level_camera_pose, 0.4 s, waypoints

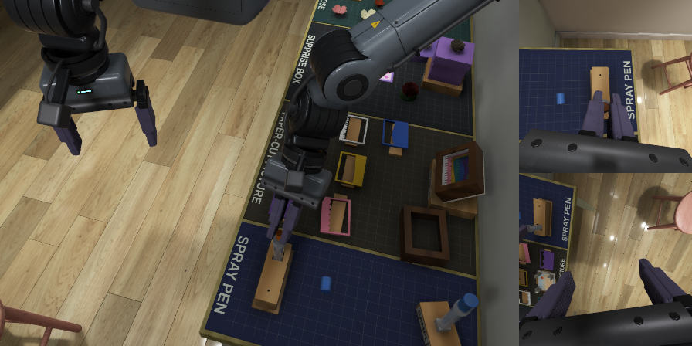R -201 449 389, 2 100 -2, -99 2 -14, 94. L 36 619 335, -24 85 -47, -89 0 45, 12. Base. Camera 752, 0 81 59, 100 0 0
R450612347502600498401502486094 L509655334476585453411500545012 B500500500

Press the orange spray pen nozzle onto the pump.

R450612348502600498401502486094 L510658335478586454411501545000
